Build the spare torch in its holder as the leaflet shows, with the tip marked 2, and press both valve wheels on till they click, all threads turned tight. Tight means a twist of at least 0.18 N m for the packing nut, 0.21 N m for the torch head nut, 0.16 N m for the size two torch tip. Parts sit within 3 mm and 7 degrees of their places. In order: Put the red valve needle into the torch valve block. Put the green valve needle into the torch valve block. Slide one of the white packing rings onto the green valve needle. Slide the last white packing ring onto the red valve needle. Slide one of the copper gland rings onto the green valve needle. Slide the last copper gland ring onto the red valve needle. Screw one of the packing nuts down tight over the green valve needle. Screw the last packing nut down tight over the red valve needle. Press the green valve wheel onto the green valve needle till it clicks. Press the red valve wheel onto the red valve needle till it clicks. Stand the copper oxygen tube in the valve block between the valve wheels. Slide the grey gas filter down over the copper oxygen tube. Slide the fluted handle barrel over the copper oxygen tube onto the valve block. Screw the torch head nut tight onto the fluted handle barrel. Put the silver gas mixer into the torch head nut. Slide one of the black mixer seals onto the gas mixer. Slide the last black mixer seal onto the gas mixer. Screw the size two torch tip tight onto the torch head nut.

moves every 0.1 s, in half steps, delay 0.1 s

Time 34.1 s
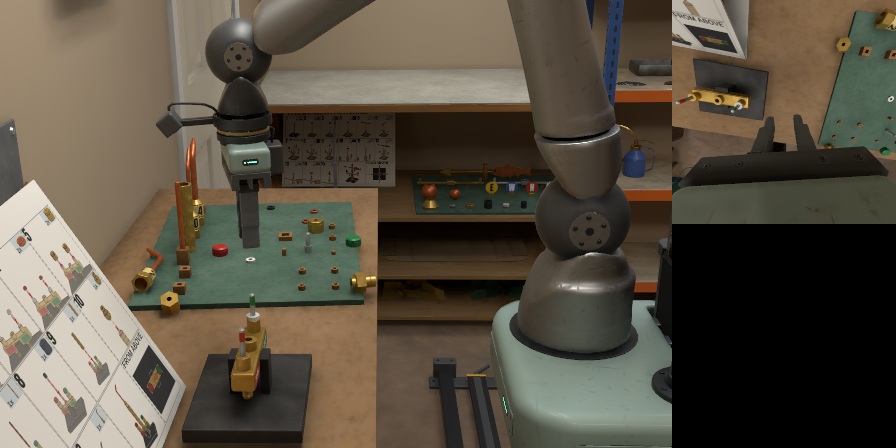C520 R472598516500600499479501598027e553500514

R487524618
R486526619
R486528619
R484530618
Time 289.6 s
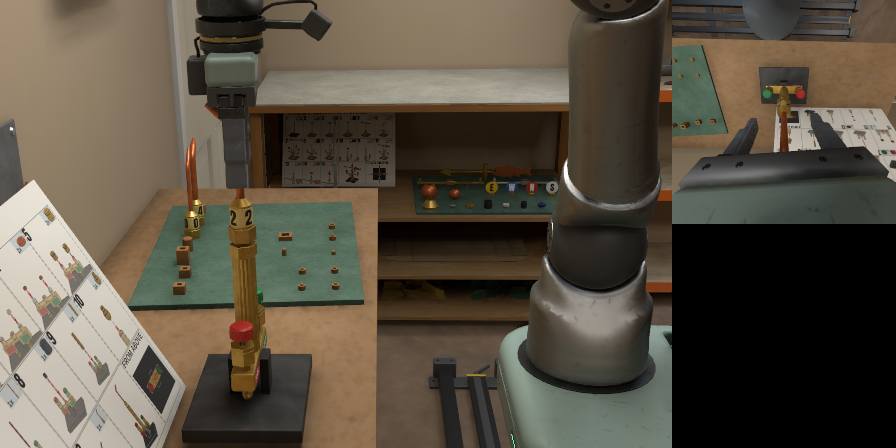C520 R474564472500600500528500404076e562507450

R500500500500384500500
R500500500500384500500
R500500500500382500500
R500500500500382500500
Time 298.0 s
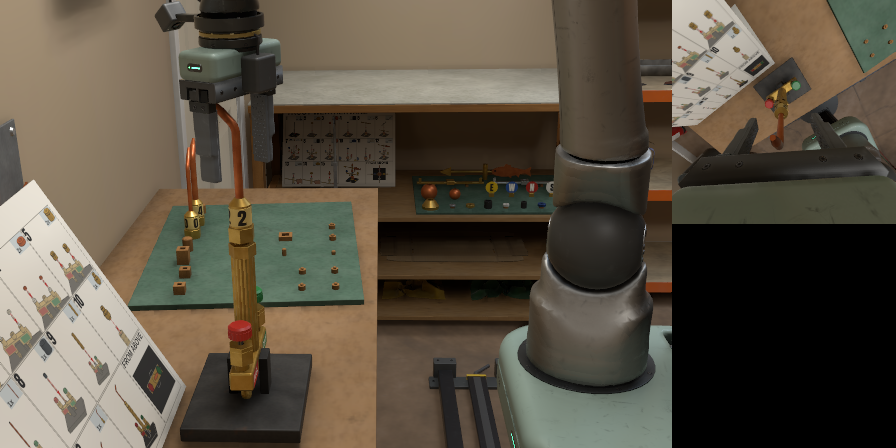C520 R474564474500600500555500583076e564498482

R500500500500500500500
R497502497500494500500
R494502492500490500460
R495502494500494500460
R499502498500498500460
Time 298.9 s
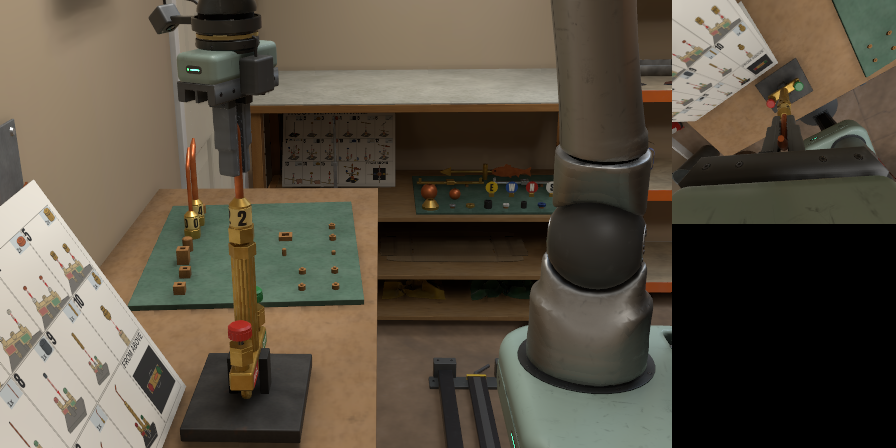C520 R473564473500600500551500586008e563498481

R500500500500484500500
R499500498500468500500e499500493
R499500498500460500500
R499500498500460500500
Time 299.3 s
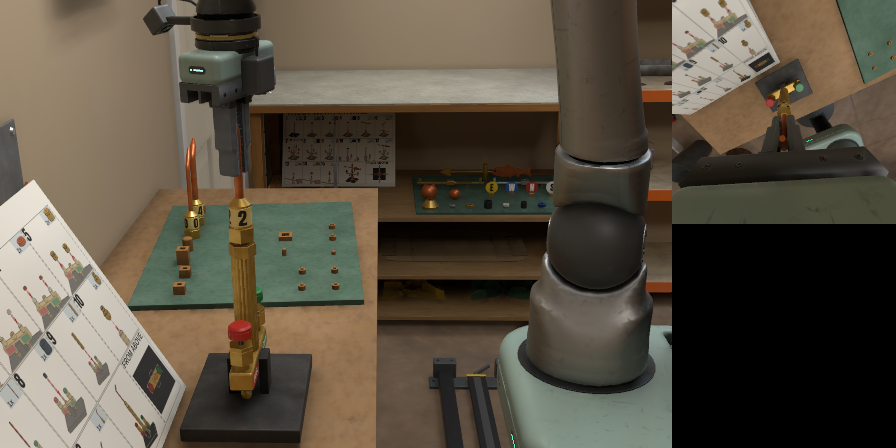C520 R473564473500600500537500593008e563498480

R499500498500460500500
R499500498500458500500
R499500498500460500500
R499500498500464500500
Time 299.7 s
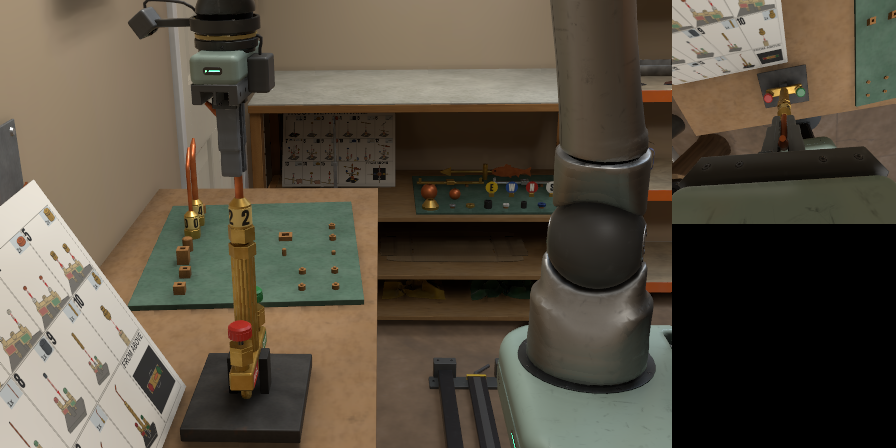C520 R473564473500600500507500600008e563498481

R499500498500478500500
R499500498500492500500
hold
hold
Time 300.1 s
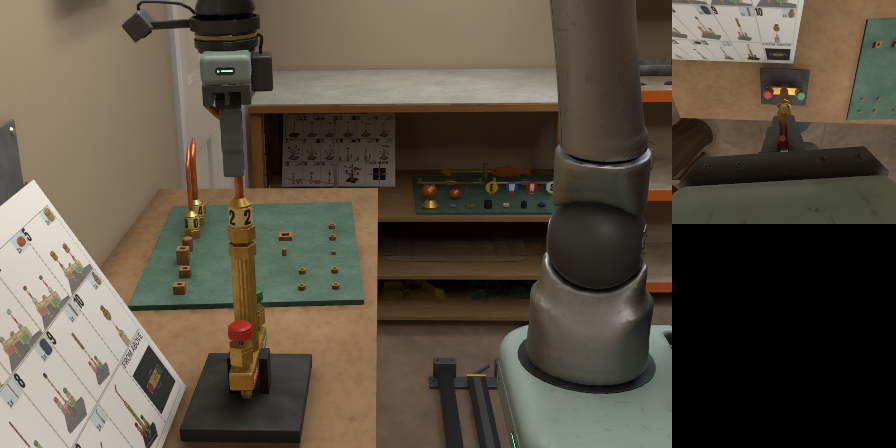C520 R473564473500600500493500600008e563498481

R500500497500458500500
R500500497500414500500
R502500496500400500500
R502500496500398500500
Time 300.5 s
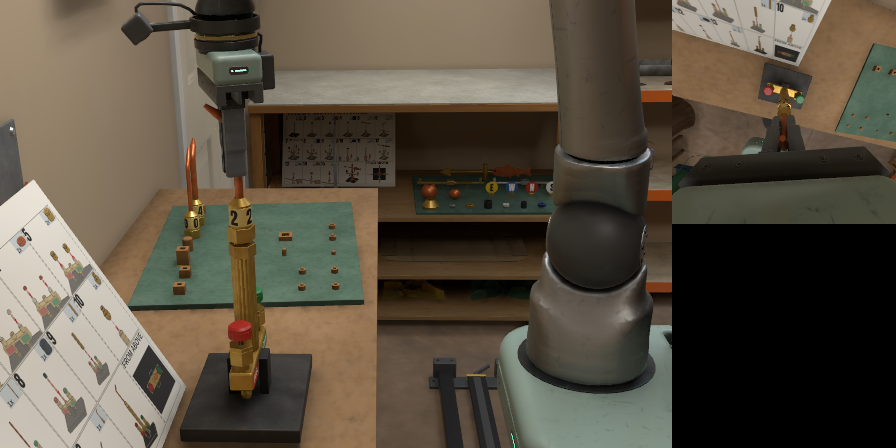C520 R474564472500600500445500584008e563498482

R502500496500398500500
R503500497500398500500
R503500497500398500500
R503500497500398500500
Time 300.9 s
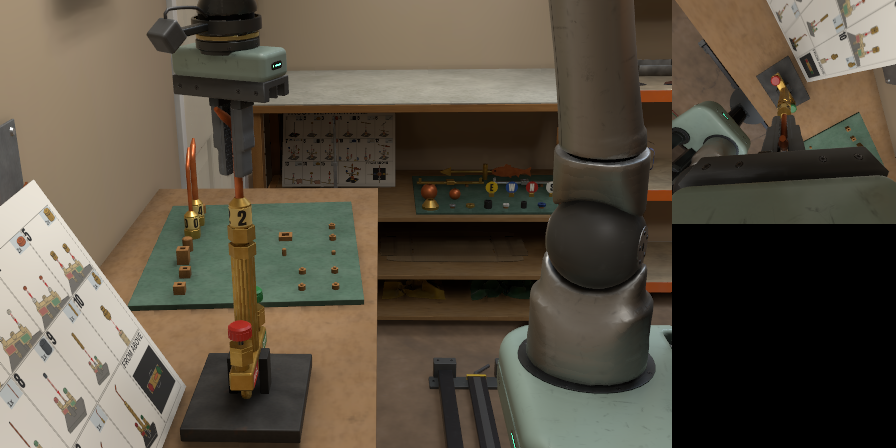C520 R474564472500600500402500521008e563498484

R504500499500398500500
R504500499500398500500
R504500499500398500500
R506500501500398500500
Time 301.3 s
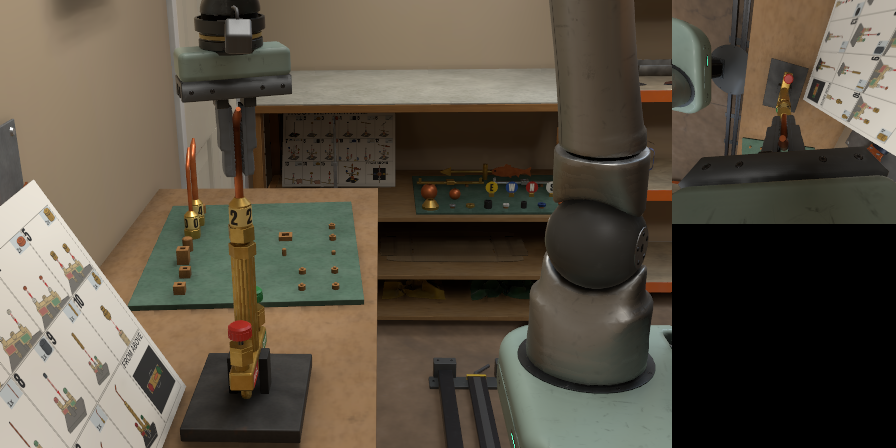C520 R475564472500600500416500446008e564498485

R504500502500398500500
R504500502500404500500
R503500500500440500500
R503500500500480500540
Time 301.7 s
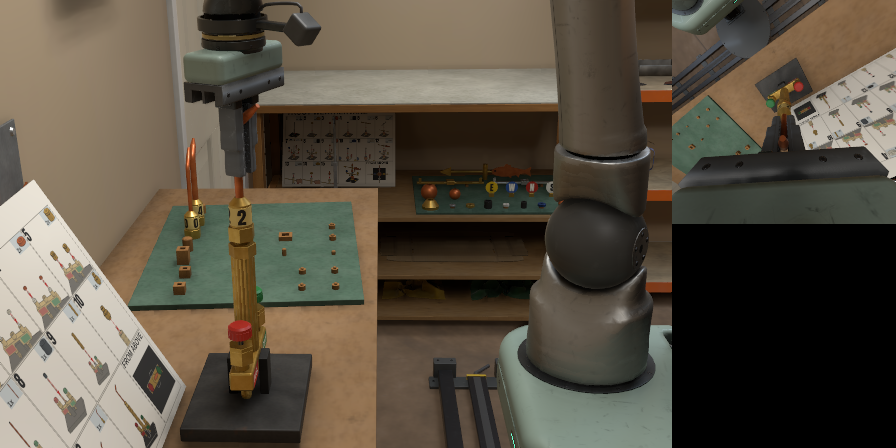C520 R475564472500600500465500406008e564497486

R502500499500498500540
R500500500500500500540
R500500500500500500528
hold
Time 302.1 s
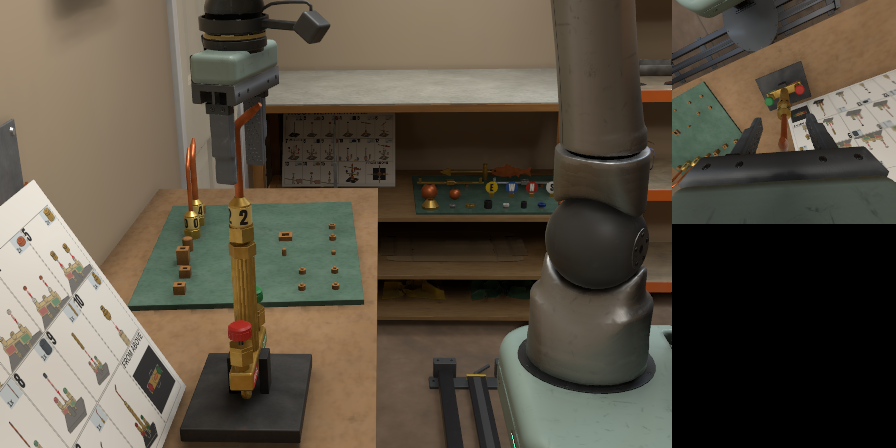C520 R475564472500600500467500406076e565497486

hold
R500500500500508500500
R499500498500550500500
R497500497500594500500e498502488
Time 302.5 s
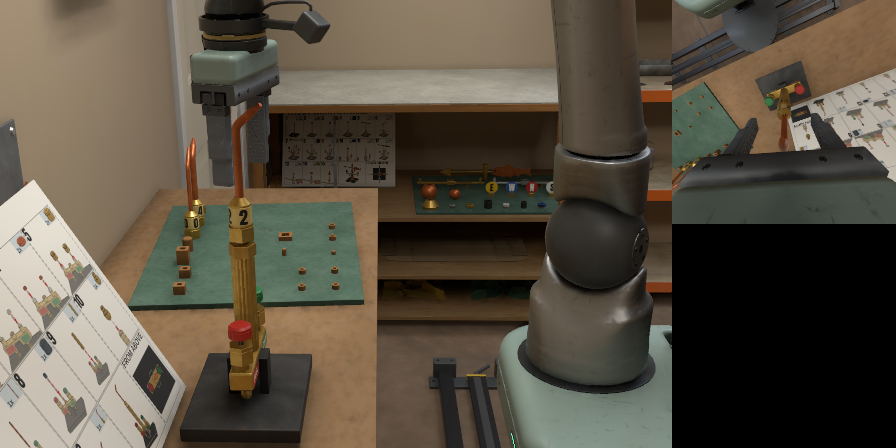C520 R476564472500600500459500409076e565497486

R496500498500614500500
R496500498500618500500
R495500504500618500500
R496500501500616500500
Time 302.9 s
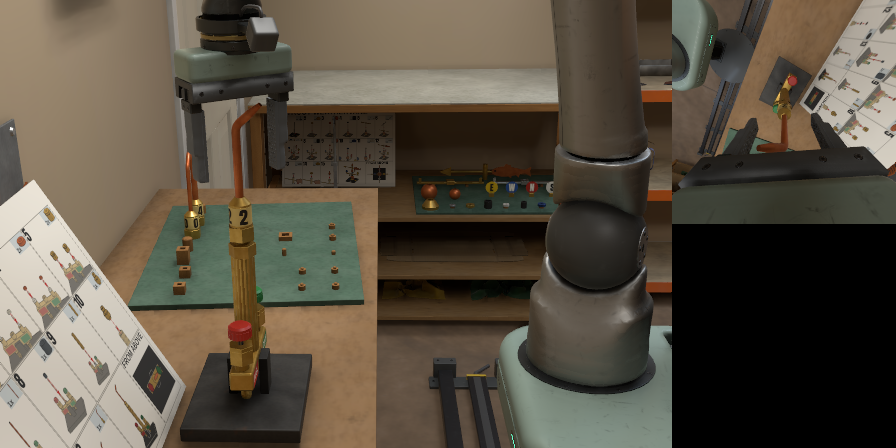C520 R475564472500600500404500471076e564498484

R497500500500616500500
R498500501500618500500
R500500503500618500500
R500500503500618500500e501500492
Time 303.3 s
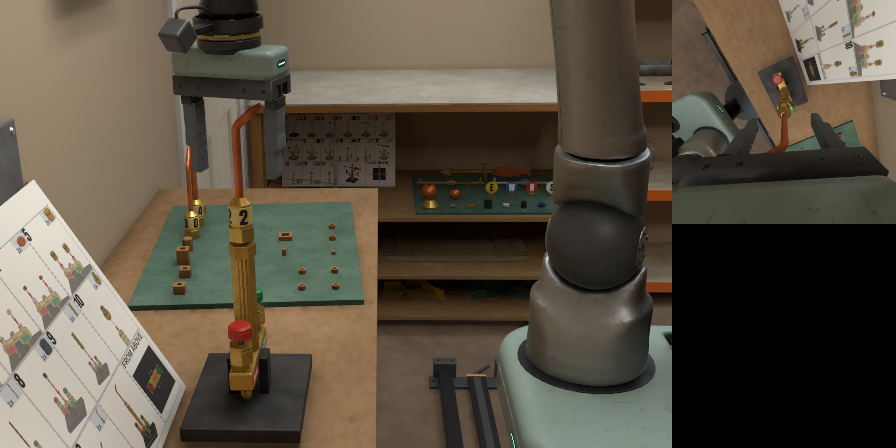C520 R474564472500600500418500557076e564498484

R501500502500618500500
R502500499500616500500
R500500503500618500500
R501500502500610500500
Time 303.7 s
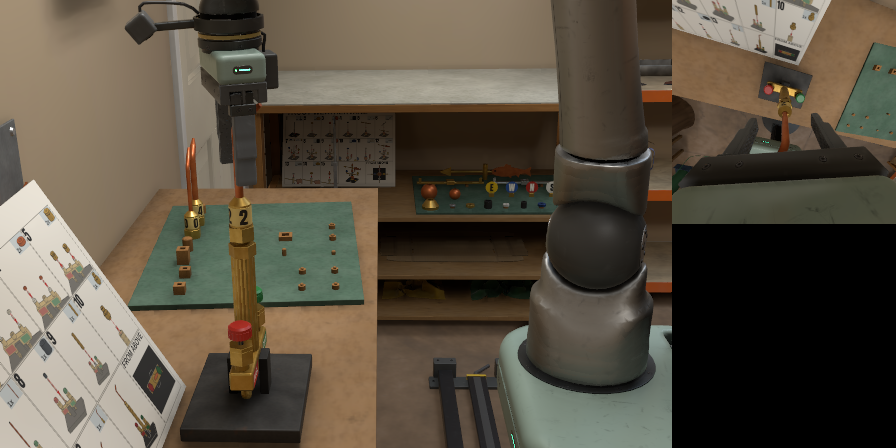C520 R474564473500600500493500600076e564498482

R502500499500566500500
R500500500500522500500
hold
hold
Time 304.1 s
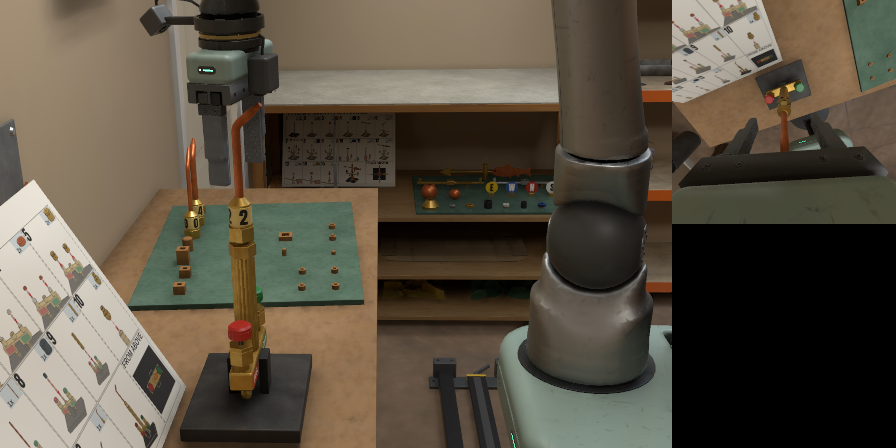C520 R474564472500600500534500594076e564498482

R501500502500500500460
R500500500500500500460
R500500500500500500460
R500500500500500500464
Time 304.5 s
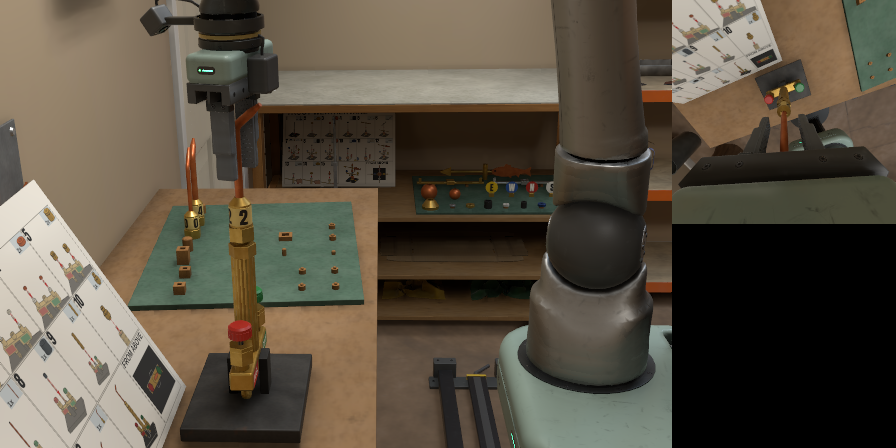C520 R474564473500600500534500594016e564498482

hold
hold
R500500500500492500500
R500500500500450500500
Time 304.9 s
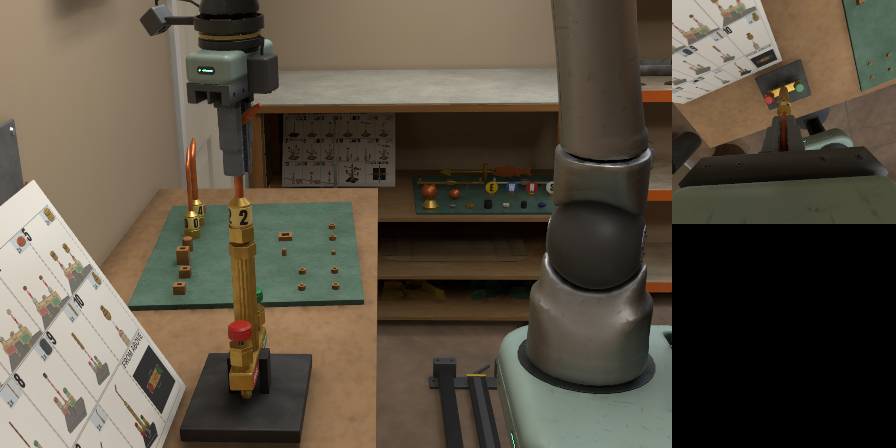C520 R474564473500600500532500595008e564498483

R500500500500406500500
R500500500500386500500
R500500500500382500500e500500497
R500500500500382500500
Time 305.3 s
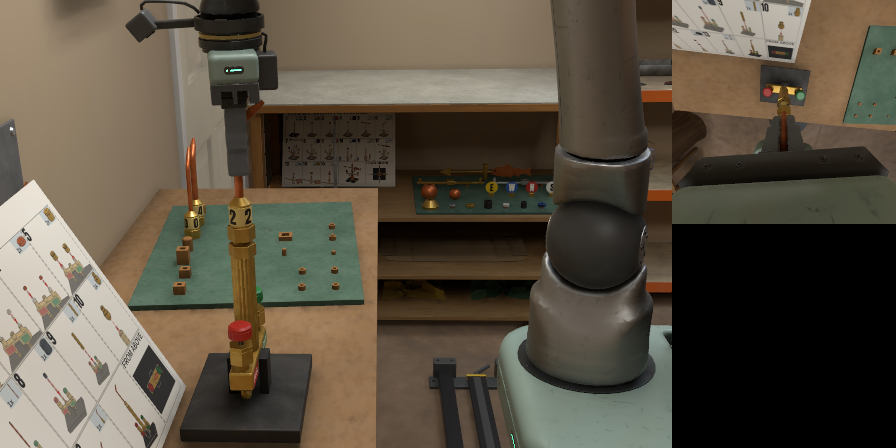C520 R474564473500600500465500594008e564498483

R502500499500382500500
R502500499500382500500
R502500499500382500500
R502500499500382500500
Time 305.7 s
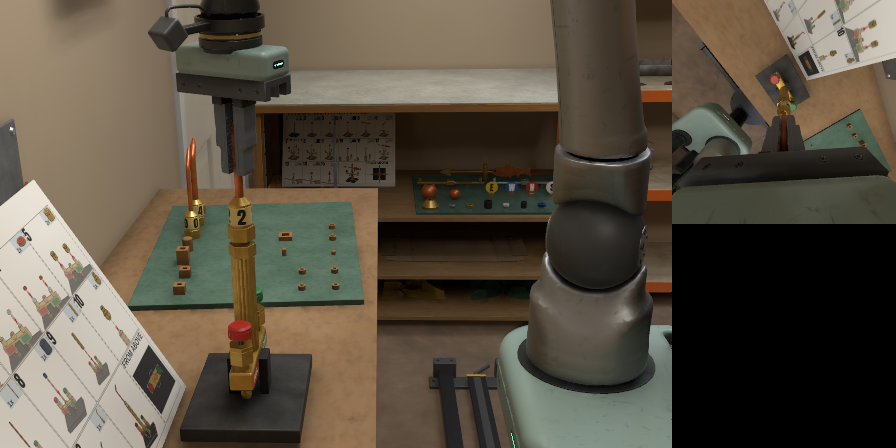C520 R474564473500600500405500530008e564498484

R502500499500382500500
R502500499500384500500
R502500499500382500500
R502500499500382500500
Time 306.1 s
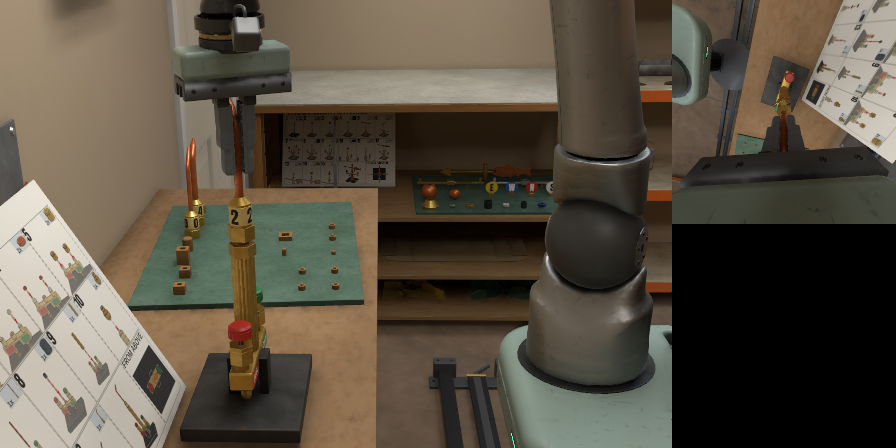C520 R474564473500600500417500445008e564498485

R502500499500390500500
R502500499500432500500
R502500499500476500540
R502500499500496500540
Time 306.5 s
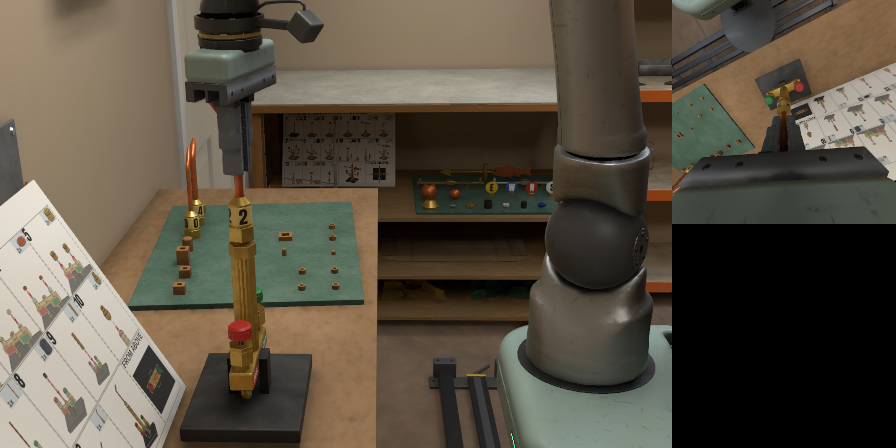C520 R474564473500600500466500406008e564498485

R500500500500500500540
R498500501500502500532
hold
hold
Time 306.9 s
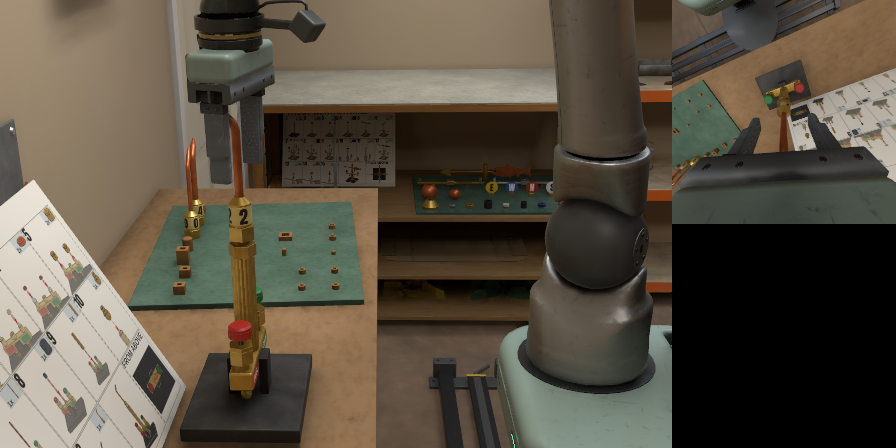C520 R474564473500600500466500406076e564498485

R501500502500508500500
R501500502500550500500
R500500500500594500500
R499500498500612500500e501502492
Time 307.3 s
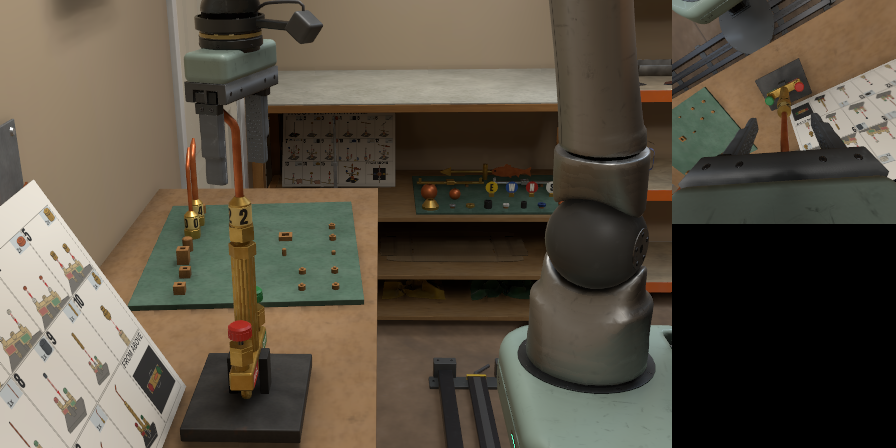C520 R474564473500600500434500425076e564498485

R500500500500616500500
R502500499500618500500
R501500502500618500500
R500500500500618500500
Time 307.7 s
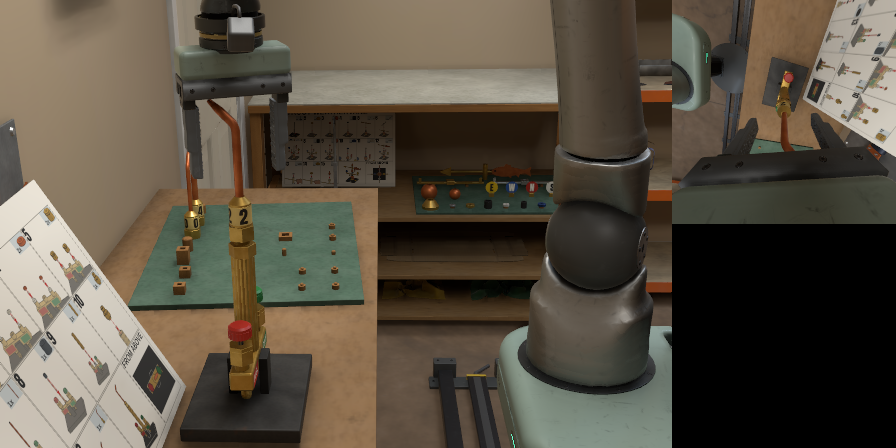C520 R474564473500600500400500493076e564498484

R500500500500618500500
R500500500500616500500
R500500500500616500500e498500488
R500500500499618498500
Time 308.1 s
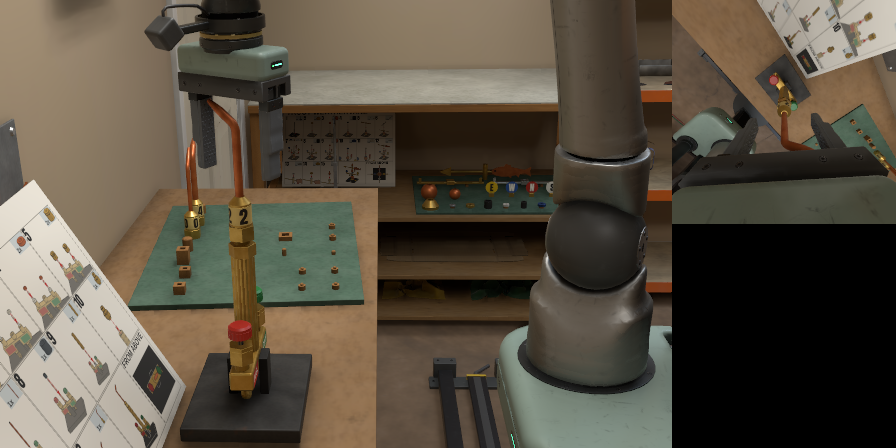C520 R474564473500600500441500581076e564498484

R500500497500618500500
R498500501500618500500
R500500500500608500500
R500500500500568500500
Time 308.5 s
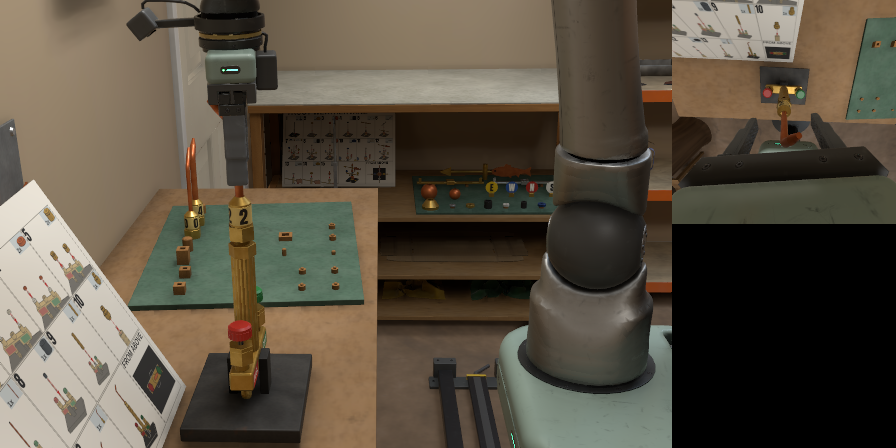C520 R474564473500600500514500599076e564498482

R500500500500524500500
hold
hold
R500500500500498500460
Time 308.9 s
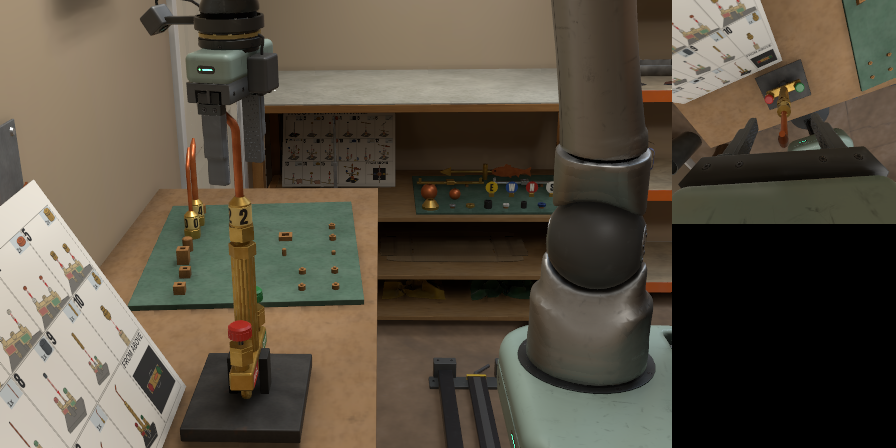C520 R474564473500600500534500594076e564498482

R500500500500500500460
R500500500500500500460
R500500500500500500464
hold
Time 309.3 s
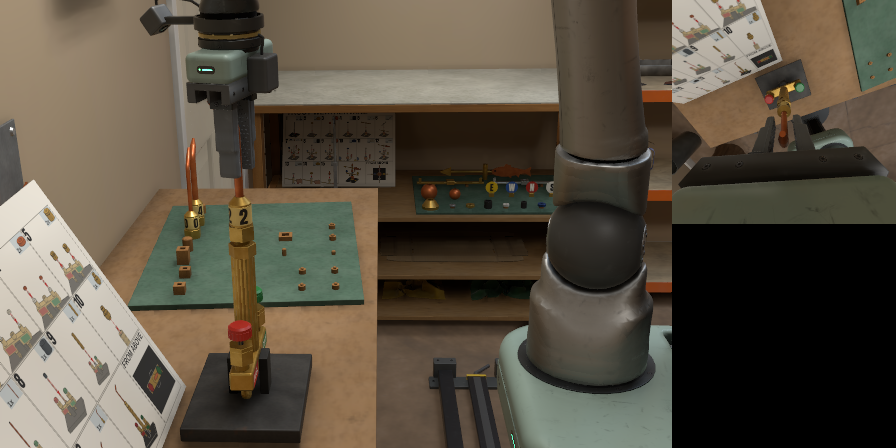C520 R474564473500600500534500594008e564498482

hold
R500500500500472500500
R500500500500426500500
R500500500500394500500
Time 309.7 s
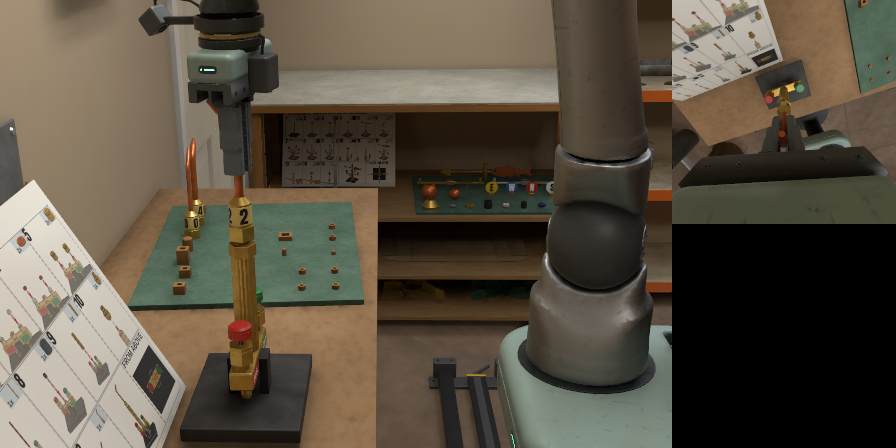C520 R474564473500600500518500598008e564498483

R500500500500384500500
R500500500500382500500
R500500500500382500500
R500500500500382500500
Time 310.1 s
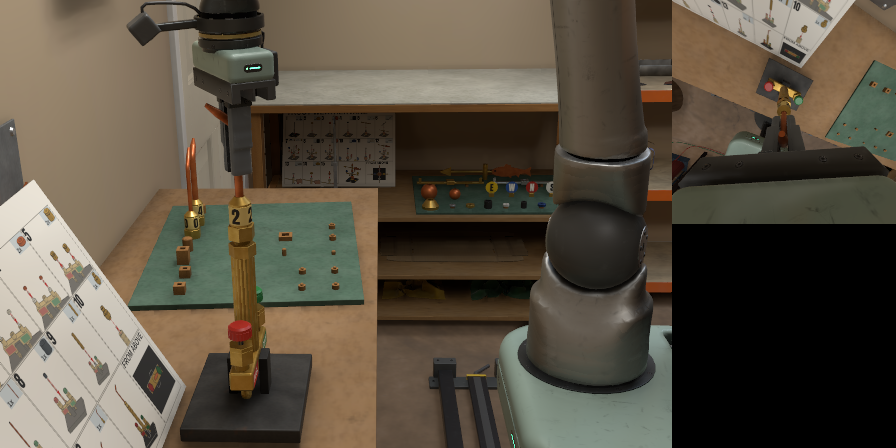C520 R474564473500600500427500569008e564498484

R502500499500382500500
R502500499500382500500
R502500499500382500500
R502500499500382500500e501500494
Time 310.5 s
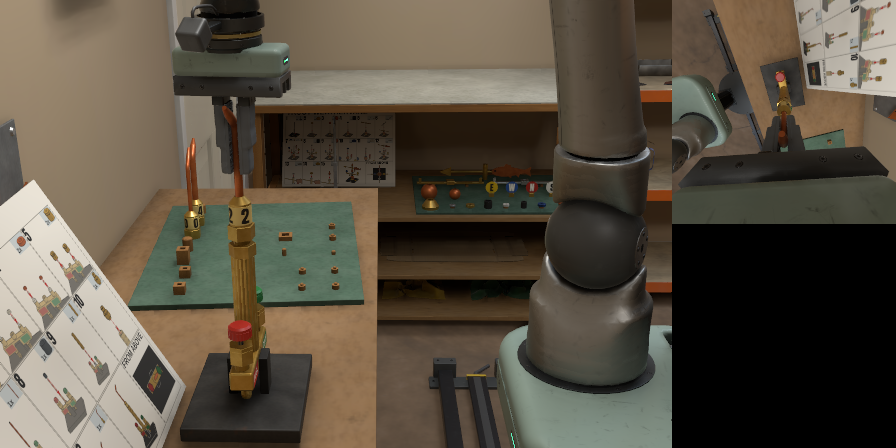C520 R474564473500600500400500497008e564498485

R502500499500382500500
R502500499500382500500
R502500499500382500500
R502500499500410500500
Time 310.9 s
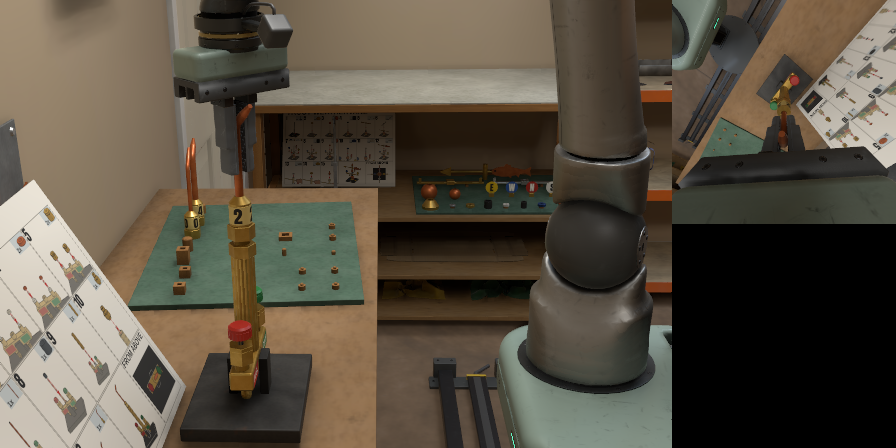C520 R474563473500600500440500420008e564498485

R502500499500456500500
R502500499500488500540
R502500499500500500540
R502500499500502500540
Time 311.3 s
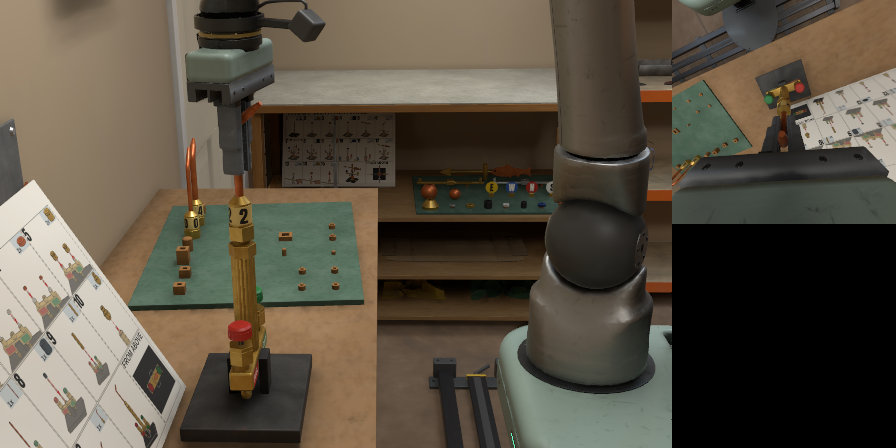C520 R474563473500600500467500406026e564498485

R500500500500500500535
hold
hold
R500500500500528500500
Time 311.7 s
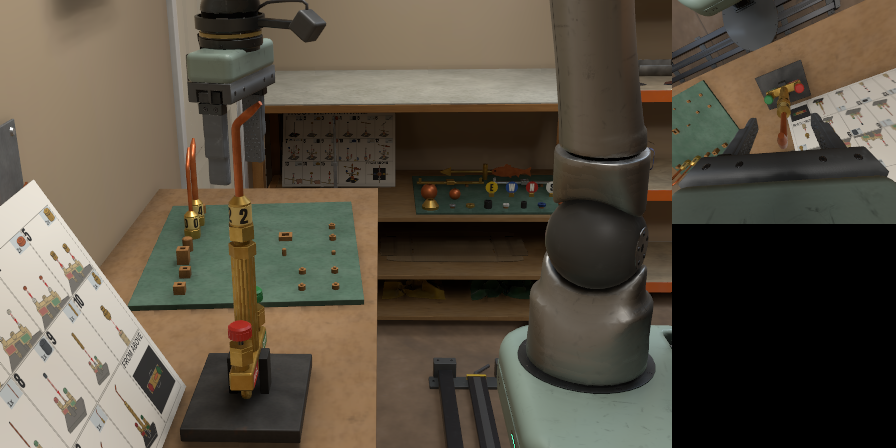C520 R474563472500600500467500406076e564498485

R500500500500576500500
R500500500500606500500
R500500500500616500500
R500500500500618500500
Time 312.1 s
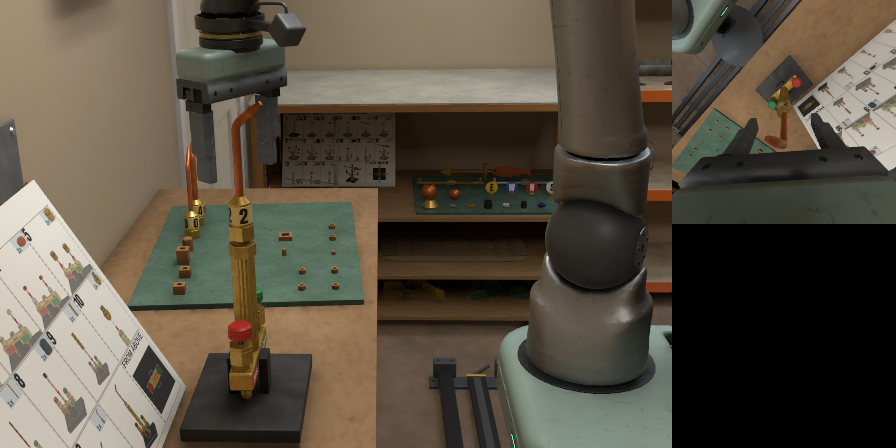C520 R474563472500600500419500441076e564498485

R500500500500618500500
R500500500500618500500
R500500500500616500500e500502490
R500500500500616500500
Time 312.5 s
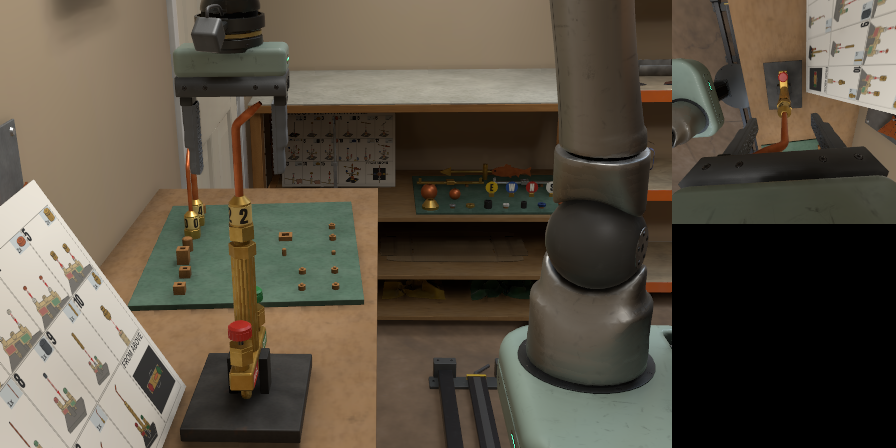C520 R474563473500600500404500527076e564498484

R500500500500616500500
R500500503500618500500
R500500500500618500500
R500500497500618500500
